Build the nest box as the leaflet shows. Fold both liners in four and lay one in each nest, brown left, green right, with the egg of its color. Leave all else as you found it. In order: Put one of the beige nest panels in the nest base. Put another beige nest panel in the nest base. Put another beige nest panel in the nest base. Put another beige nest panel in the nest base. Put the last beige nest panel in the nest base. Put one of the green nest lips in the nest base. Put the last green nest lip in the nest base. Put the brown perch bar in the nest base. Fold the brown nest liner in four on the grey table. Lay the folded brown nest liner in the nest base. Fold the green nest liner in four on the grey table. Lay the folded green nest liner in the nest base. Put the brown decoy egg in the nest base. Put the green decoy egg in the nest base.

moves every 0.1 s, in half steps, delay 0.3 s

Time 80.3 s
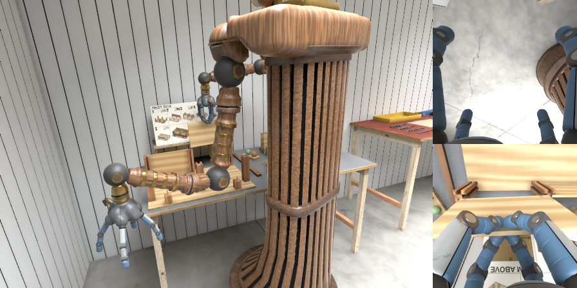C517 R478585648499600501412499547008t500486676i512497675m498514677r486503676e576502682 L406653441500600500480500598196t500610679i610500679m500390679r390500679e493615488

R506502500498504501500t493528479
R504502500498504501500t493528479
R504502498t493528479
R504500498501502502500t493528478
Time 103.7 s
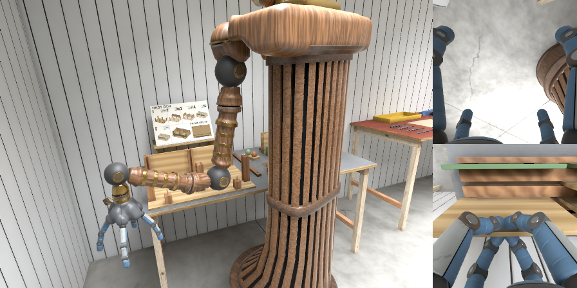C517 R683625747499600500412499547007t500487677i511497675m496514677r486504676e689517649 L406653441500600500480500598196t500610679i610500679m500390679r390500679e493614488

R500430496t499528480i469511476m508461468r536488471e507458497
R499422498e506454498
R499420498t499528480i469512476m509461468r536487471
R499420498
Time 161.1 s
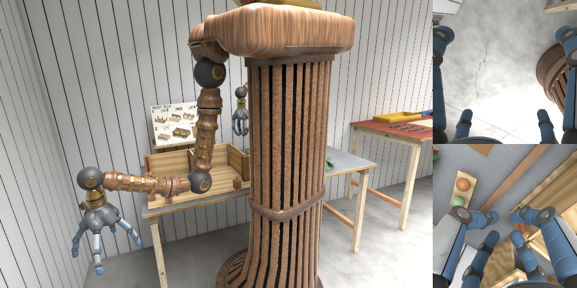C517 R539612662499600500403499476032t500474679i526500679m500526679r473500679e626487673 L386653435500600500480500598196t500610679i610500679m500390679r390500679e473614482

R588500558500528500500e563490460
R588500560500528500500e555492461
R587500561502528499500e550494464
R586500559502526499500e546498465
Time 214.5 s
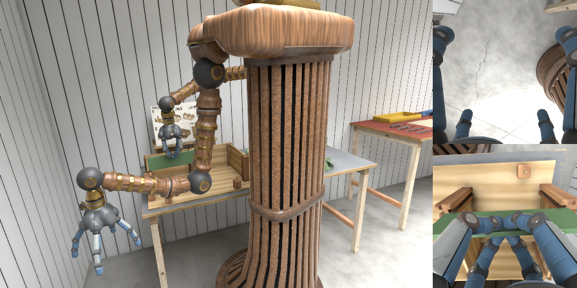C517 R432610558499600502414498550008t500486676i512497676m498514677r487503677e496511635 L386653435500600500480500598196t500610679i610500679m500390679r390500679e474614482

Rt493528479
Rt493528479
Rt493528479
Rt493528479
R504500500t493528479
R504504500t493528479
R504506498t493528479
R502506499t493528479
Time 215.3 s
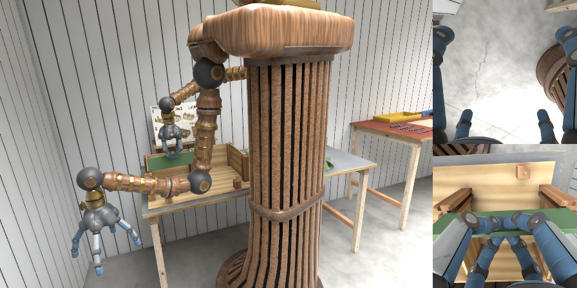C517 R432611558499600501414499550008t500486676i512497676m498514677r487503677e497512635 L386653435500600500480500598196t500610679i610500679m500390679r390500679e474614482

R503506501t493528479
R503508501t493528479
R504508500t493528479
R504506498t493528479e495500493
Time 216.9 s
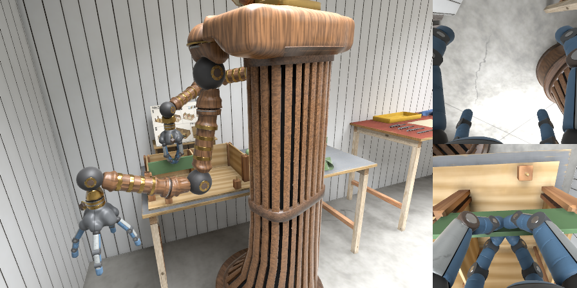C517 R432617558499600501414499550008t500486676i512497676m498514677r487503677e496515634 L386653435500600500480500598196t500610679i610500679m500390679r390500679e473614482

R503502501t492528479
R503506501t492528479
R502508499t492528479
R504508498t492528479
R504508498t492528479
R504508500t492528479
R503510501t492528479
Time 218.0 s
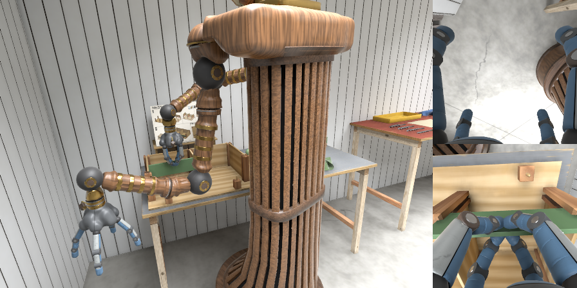C517 R432621558499600501414499550008t500486676i512497676m498514677r487503677e496518634 L386653435500600500480500598196t500610679i610500679m500390679r390500679e473614482

R502508499t492528479
R502510499t492528479
R503508501t492528479
R504508500t492528479
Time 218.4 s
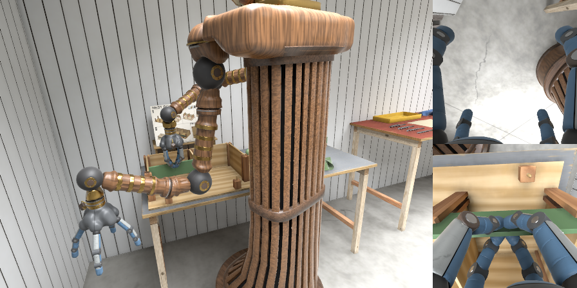C517 R432623558499600501414499550008t500486676i512497676m498514677r487503677e496518633 L386653435500600500480500598196t500610679i610500679m500390679r390500679e474614482

R504508498t492528480r539478466
R502510499t492528480
R503510501t492528479
R504508500t492528479
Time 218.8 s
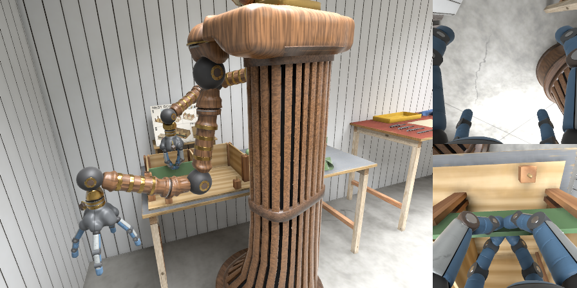C517 R432626558499600501414499550008t500486676i512497676m498514677r487503677e496520633 L386653435500600500480500598196t500610679i610500679m500390679r390500679e474614482

R504508498t492528479
R502510499t492528479
R503510501t492528479
R504508500t492528479
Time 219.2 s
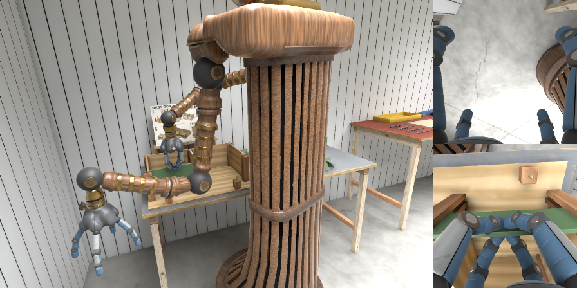C517 R432628558499600501414499550008t500486677i512497676m498514677r486503677e496522632 L386653435500600500480500598196t500610679i610500679m500390679r390500679e474614482

R504508498t492528479
R502510499t492528479
R502510499t492528479e494502492
R504508498500500500500t492528479
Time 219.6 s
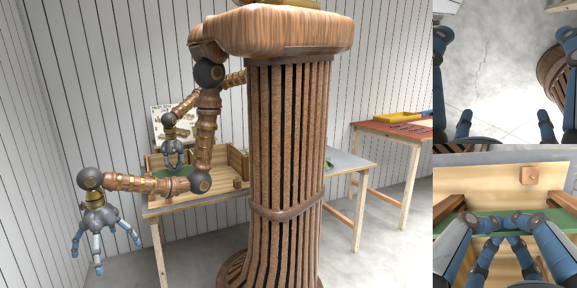C517 R432631558499600501414499550008t500486677i512497676m498514677r486503677e496524632 L386653435500600500480500598196t500610679i610500679m500390679r390500679e474614482

R504508498t492528479
R503508501t492528479
R502508499t492528479
R504510498t492528479
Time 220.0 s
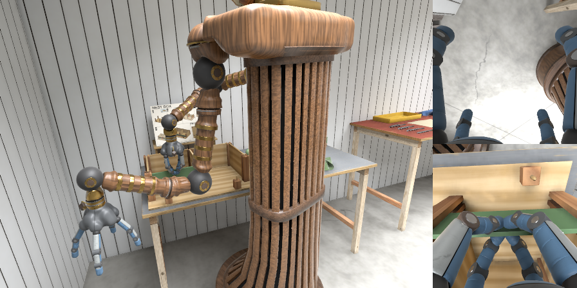C517 R432634558499600501414499550008t500486677i512497676m498514677r486503677e496525631 L386653435500600500480500598196t500610679i610500679m500390679r390500679e473614482

R504510498t492528479
R503510501t492528479
R502508499t492528479
R502508499t492528479
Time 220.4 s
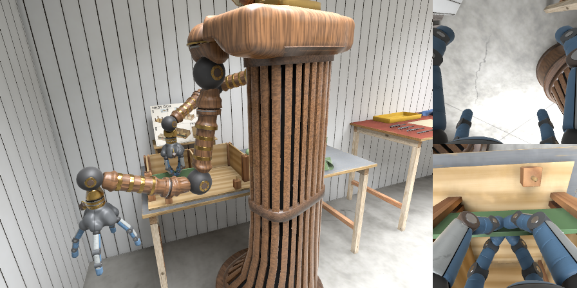C517 R432636558499600501414499550008t500486677i512497676m498514677r486503677e496526630 L386653435500600500480500598196t500610679i610500679m500390679r390500679e473614482

R504508498t492528479
R504510500t492528479
R503510501t492528479
R502510499t492528479
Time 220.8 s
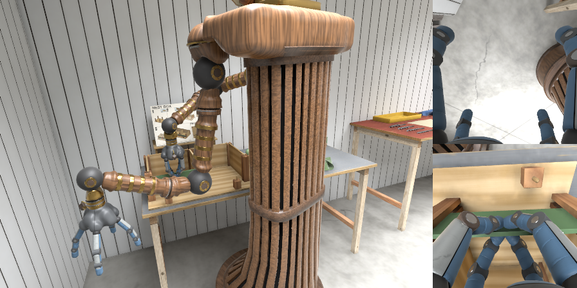C517 R432638558499600501414499550008t500486677i512497676m498514677r487503677e496528630 L386653435500600500480500598196t500610679i610500679m500390679r390500679e473614482

R504508498t492528479
R504508498t492528479
R503510501t492528479
R502510499t492528479e497504493
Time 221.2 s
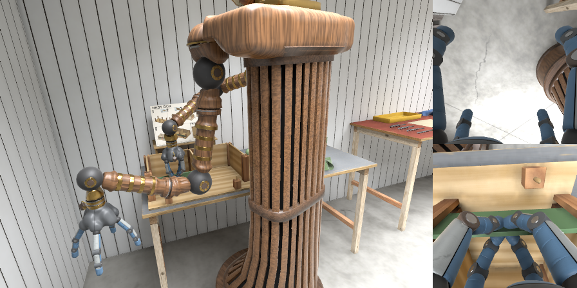C517 R432641558499600501414499550008t500486677i512497676m498514677r487503677e496530629 L386653435500600500480500598196t500610679i610500679m500390679r390500679e473614482

R502508499t493528479e493502490
R502508499t493528479
R504508500t493528479
R504508500t493528479
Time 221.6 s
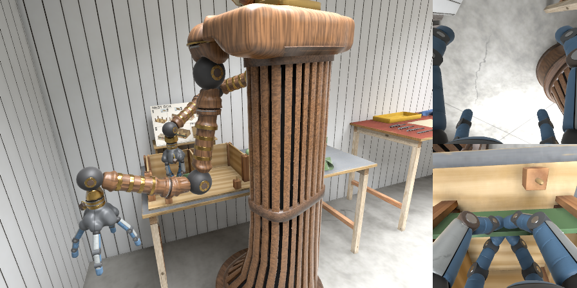C517 R432644558499600501414499550008t500486677i512497676m498514677r486503677e496531628 L386653435500600500480500598196t500610679i610500679m500390679r390500679e474614482

R503510501t493528479
R502510499t493528479
R502510499t493528479
R504510498t493528479
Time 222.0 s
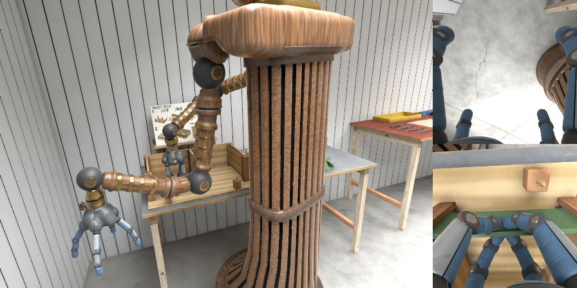C517 R432646558499600501414499550008t500486677i512497676m498514677r487503677e496532628 L386653435500600500480500598196t500610679i610500679m500390679r390500679e474614482

R504508498t493528479
R502508499t493528479
R502508499t493528479
R504508500t493528479
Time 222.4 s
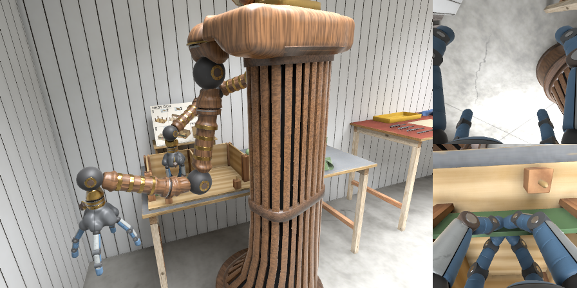C517 R432649558499600501414499550008t500486677i512497676m498514677r487503677e496534627 L386653435500600500480500598196t500610679i610500679m500390679r390500679e474614482

R504508500t493528479
R503508501t493528479
R502506499t493528479e494500492
R502504499t493528479
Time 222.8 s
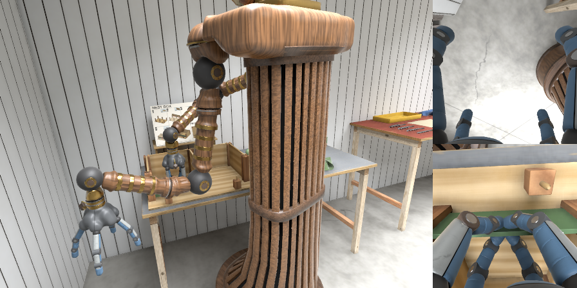C517 R432651558499600501414499550008t500486677i512497676m498514677r487503677e496536627 L386653435500600500480500598196t500610679i610500679m500390679r390500679e474614482

R502504499t493528479
R504504498t493528479
R504504498t493528479
R504504498t493528479
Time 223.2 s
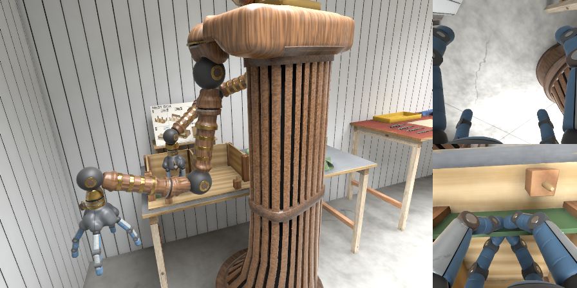C517 R432653558499600501414499550008t500486677i512497676m498514677r487503677e496536626 L386653435500600500480500598196t500610679i610500679m500390679r390500679e474614482

R504506498t493528479
Rt493528479
R502498499t493528479
Rt493528479
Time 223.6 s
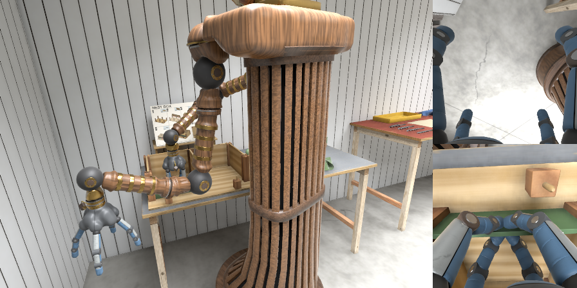C517 R432654558499600501414499551008t500486677i512497676m498514677r487503677e496537626 L386653435500600500480500598196t500610679i610500679m500390679r390500679e474614482

Rt493528479
Rt493528479
Rt493528479
Rt493528479
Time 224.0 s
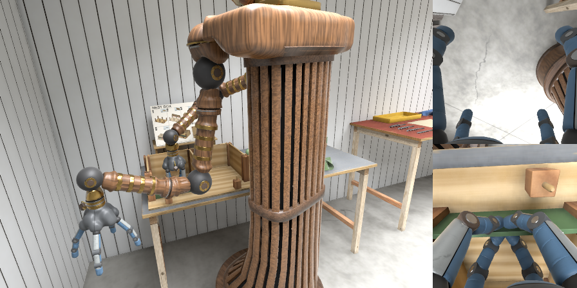C517 R432654558499600501414499550008t500486677i512497676m498514677r487503677e496537626 L386653435500600500480500598196t500610679i610500679m500390679r390500679e473614482

Rt496523484i473519479m517466472r533482473
Rt498509495i489504494m504486492r514496492
Rt500499500i501500500m500501500r499500500
R504500500t500499500
R504500500t500499500i502501500m501501500r499499500
Rt500498499i502501500m501501499r499499499
Rt500495499i506501500m502505499r495498499
Rt500491500i511503501m503509500r490497500
Rt500491501i511504502m503510501r489496501
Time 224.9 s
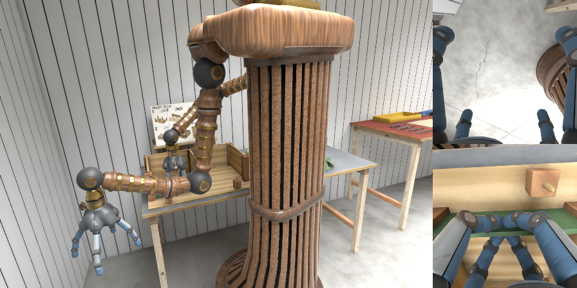C517 R432654558499600501414499550013t500483677i514496676m497516678r484504678e496537626 L386653435500600500480500598196t500610679i610500679m500390679r390500679e473614482

Rt500496502i507503503m501506502r494498502
hold
R502492499
R502486499
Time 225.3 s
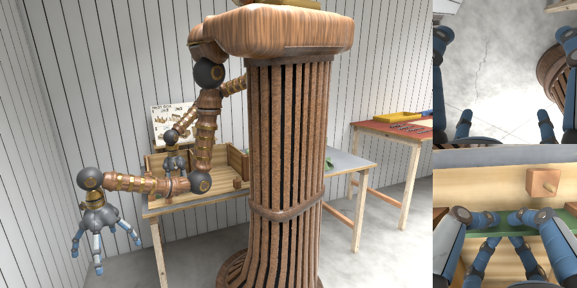C517 R432654558499600501414499550029t500475677i523499677m500524677r475501677e496537626 L386653435500600500480500598196t500610679i610500679m500390679r390500679e474614482

R503474501
R503462501
R503446503e498472512
R504436505e497460514
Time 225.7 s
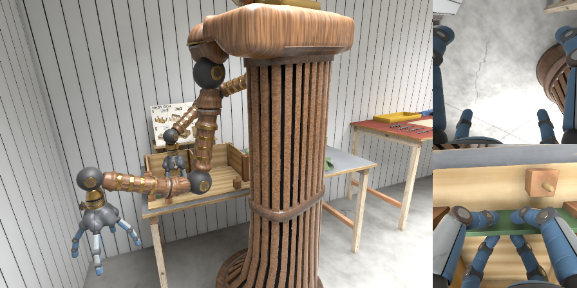C517 R432652558499600501414499550032t500474679i526500679m500527679r473500679e496535627 L386653435500600500480500598196t500610679i610500679m500390679r390500679e474614482

R503426507e498456516
R503420507e501456517
R505418507e503456518
R506418508e503454516
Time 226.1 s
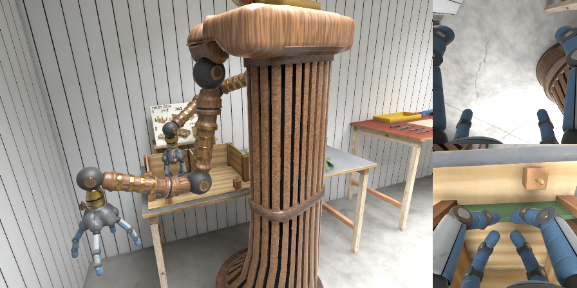C517 R432642559499600501414498550032t500474679i526500679m500527679r473500679e496530630 L386653435500600500480500598196t500610679i610500679m500390679r390500679e474614482

R510420513e506452519
R514426518
R515444520
R514466513
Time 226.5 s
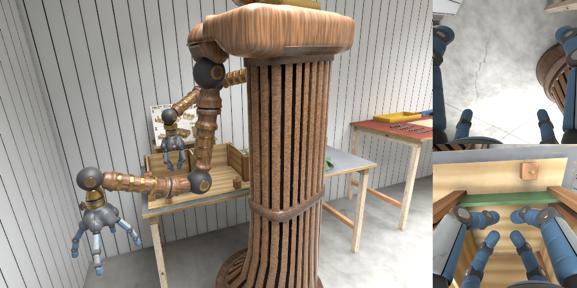C517 R433624560499600501414498550032t500474679i526500679m500527679r473500679e497519635 L386653435500600500480500598196t500610679i610500679m500390679r390500679e474614482

R509484507
R504494500
hold
hold
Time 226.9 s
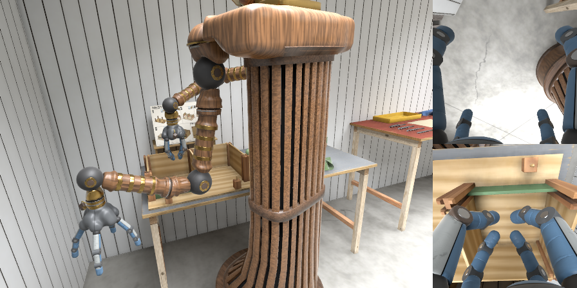C517 R435612564499600501414498550032t500474679i526500679m500527679r473500679e501512640 L386653435500600500480500598196t500610679i610500679m500390679r390500679e473614482

R505500502
R509500505
R516498513
R526498520e517494521
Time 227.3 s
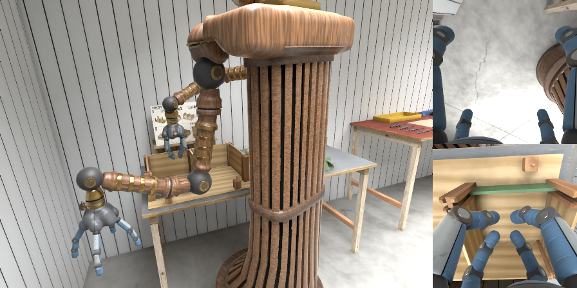C517 R435611564499600501414499550032t500474679i526500679m500527679r473500679e501512640 L386653435500600500480500598196t500610679i610500679m500390679r390500679e473614482

R542498532e529492533
R557500543e539494542
R571500555e556490556
R578498562499498498500e564490558
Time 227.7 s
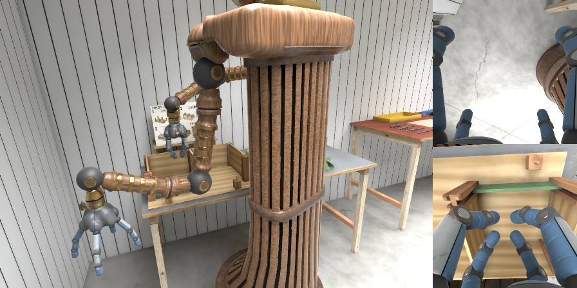C517 R438611567499600501414499550032t500474679i526500679m500527679r473500679e503511643 L386653435500600500480500598196t500610679i610500679m500390679r390500679e473614482

R583498569e574486562
R586500570e580488560
R585500568e585490557
R585498568499498498500e587482552
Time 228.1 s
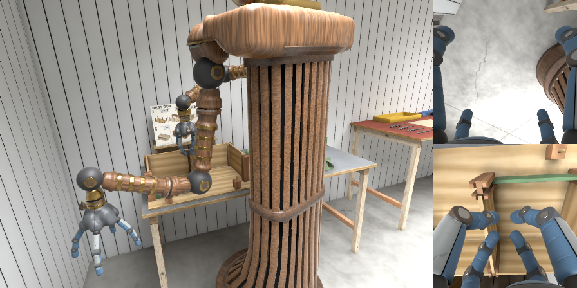C517 R454611580499600501413499549032t500474679i526500679m500527679r473500679e520508658 L386653435500600500480500598196t500610679i610500679m500390679r390500679e473614482

R588500569e593482550
R586500570e594482543
R586500570e599478539
R586498570e600478531
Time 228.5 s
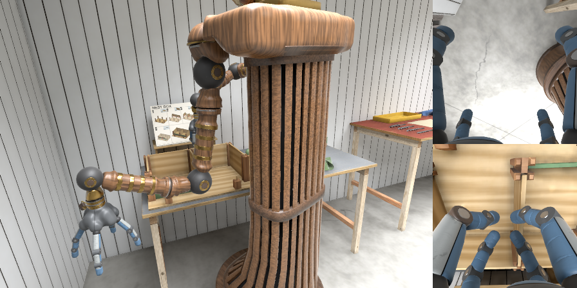C517 R470611594499600500413499549032t500474679i526500679m500527679r473500679e535505668 L386653435500600500480500598196t500610679i610500679m500390679r390500679e473614482

R586500570501498497500e606476529
R586498570e610474523
R588500569e614474517
R585500568500498500500e612470509
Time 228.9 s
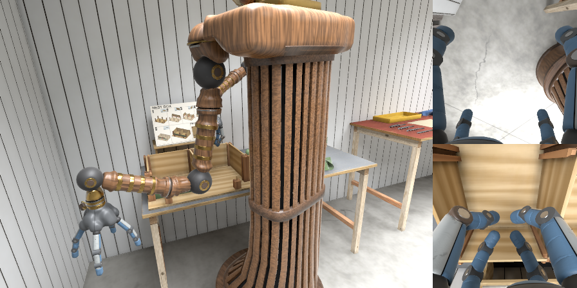C517 R489612609499600500413499549032t500474679i526500679m500527679r473500679e558501677 L386653435500600500480500598196t500610679i610500679m500390679r390500679e473614482

R586500570e611466501
R586498570e612470494
R587500567499500498500e607470487
R588502565e605468482
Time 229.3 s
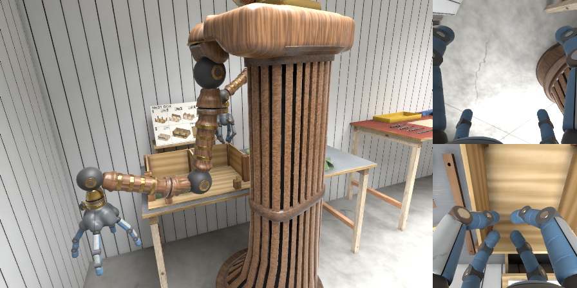C517 R508612625499600500412499547032t500474679i526500679m500527679r473500679e583495680 L386653435500600500480500598196t500610679i610500679m500390679r390500679e473614482

R590504564e598470476
R592506559e594472471
R593508556e590476466
R596512553e587476463
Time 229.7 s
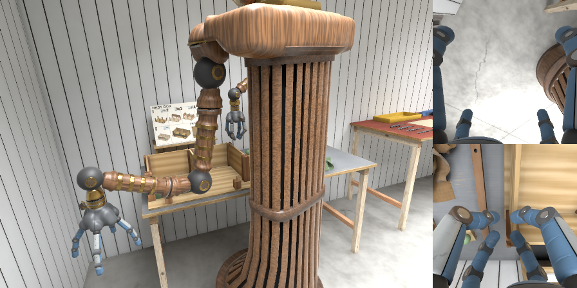C517 R526612640500600500411500546032t500474679i526500679m500527679r473500679e608488678 L386653435500600500480500598196t500610679i610500679m500390679r390500679e473614482

R595512551e589482460
R596512548e603508452
R598512547e597514448
R590512544
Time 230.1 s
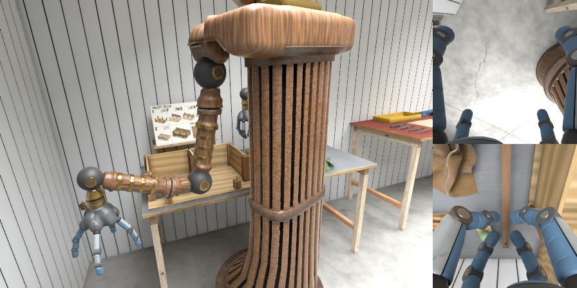C517 R547614653500600500411500546032t500474679i526500679m500527679r473500679e629482670 L386653435500600500480500598196t500610679i610500679m500390679r390500679e473614482

R555506527
R518502507
hold
hold
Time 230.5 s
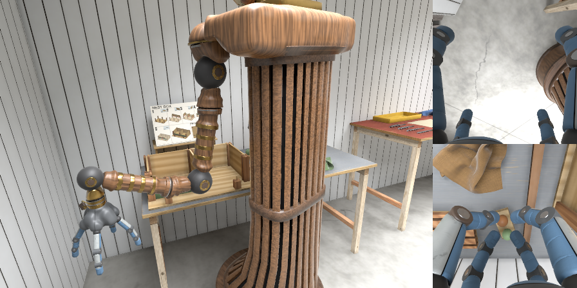C517 R569617664500600500412500547032t500474679i526500679m500527679r473500679e651482658 L386653435500600500480500598196t500610679i610500679m500390679r390500679e473614482

hold
hold
R499498498
R498498496500498500500
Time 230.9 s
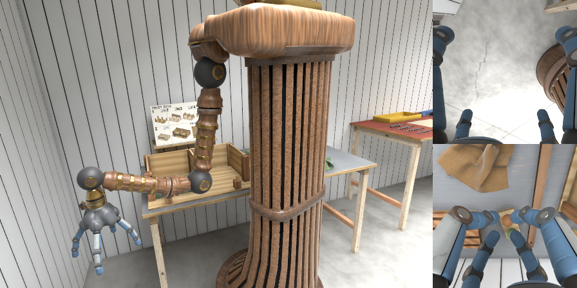C517 R570617665500600500411500547032t500474679i526500679m500527679r473500679e651482658 L386653435500600500480500598196t500610679i610500679m500390679r390500679e473614482

R498498496
hold
hold
hold
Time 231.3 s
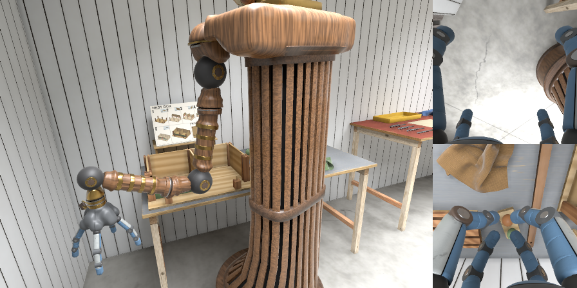C517 R570617665500600500411500546032t500474679i526500679m500527679r473500679e651482658 L386653435500600500480500598196t500610679i610500679m500390679r390500679e473614482

R541504520e539510475
R583510541e571520448
R603514548t500499500
R601514549
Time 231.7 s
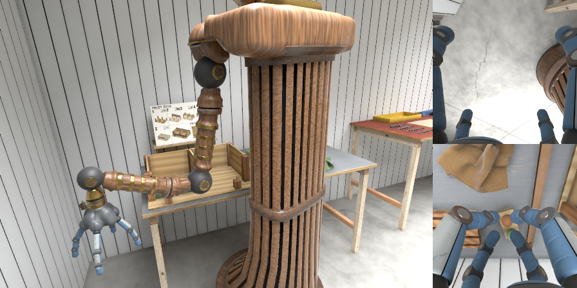C517 R570617665500600500411500545032t500474679i526500679m500527679r473500679e651482658 L386653435500600500480500598196t500610679i610500679m500390679r390500679e473614482

R597512550
R594512547e531494465
R596512546e529494466
R596512548e526502469
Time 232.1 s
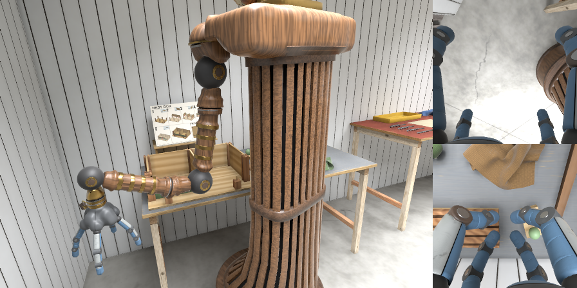C517 R592620676500600500411500546033t500474679i526500679m500527679r473500679e665483647 L387653435500600500480500598196t500610679i610500679m500390679r390500679e473614482

R596512548e528508469
R596512546e522512475
R596512546e519514479
R596512548e521522478
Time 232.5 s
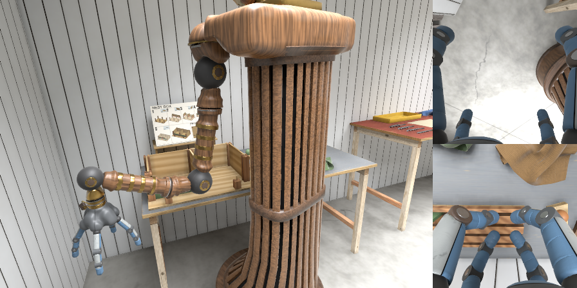C517 R613623687500600500411500546033t500473679i526500679m500527679r473500679e672483639 L386653435500600500480500598196t500610679i610500679m500390679r390500679e473614482

R596512548e518524481
R596512546e514530487
R594512547e511532491
R594512547e508536494
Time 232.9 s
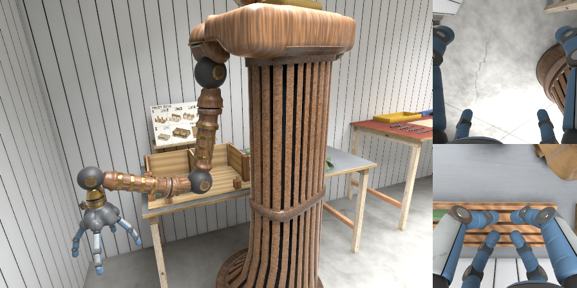C517 R634627698500600500411500546033t500473679i526500679m500527679r473500679e677487633 L386653435500600500480500598196t500610679i610500679m500390679r390500679e473614482

R596510546e506536498
R593512545e502542504
R588514543e500546504
R579516538e496546510
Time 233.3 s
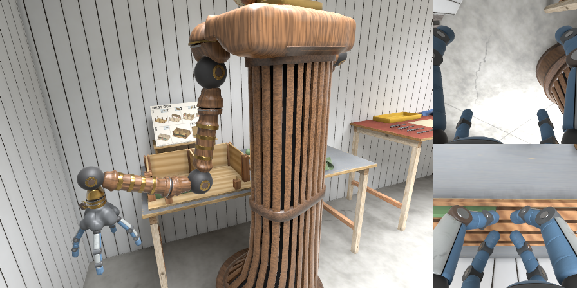C517 R655630709500600499411500546033t500473679i526500679m500527679r473500679e680494631 L386653435500600500480500598196t500610679i610500679m500390679r390500679e473614482

R570520531e491544515
R559524527e489546515
R551524522e488542514
R543526519e486538513
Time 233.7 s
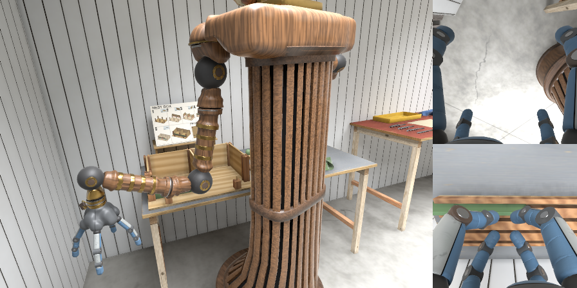C517 R674634719500600499411500546033t500473679i526500679m500527679r473500679e680504632 L386653435500600500480500598196t500610679i610500679m500390679r390500679e473614482

R534524514e486534513
R527520508e488532514
R522514506e491522508
R514508503
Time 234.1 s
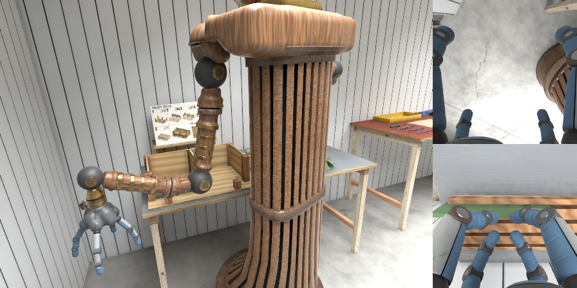C517 R685640724500600500411500546033t500473679i526500679m500527679r473500679e677514635 L386653435500600500480500598196t500610679i610500679m500390679r390500679e473614482

R507504501
hold
R502498499
hold
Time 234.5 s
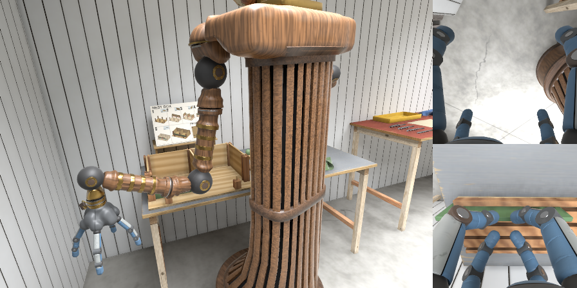C517 R689643725500600500411500546033t500473679i526500679m500527679r473500679e675519637 L386653435500600500480500598196t500610679i610500679m500390679r390500679e473614482

hold
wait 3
R498496496
hold
hold
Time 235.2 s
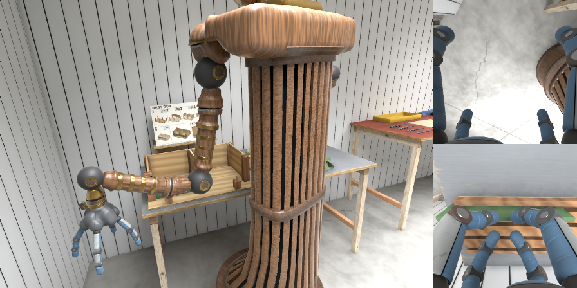C517 R690644726500600500411500546033t500473679i526500679m500527679r473500679e675520637 L386653435500600500480500598196t500610679i610500679m500390679r390500679e473614482

hold
R499498498
R499504498
R499508498
R499508498
R499508498501502502500
